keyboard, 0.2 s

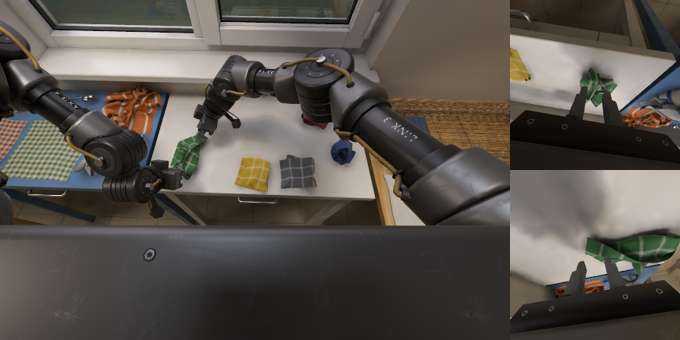R -198 605 448, -53 85 2, -3 0 -100, 34. L -245 582 274, 9 83 55, -99 1 14, 28. Base. Head 0 64. Camera 1456, 0 90 43, 100 0 0

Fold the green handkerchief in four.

L> f1
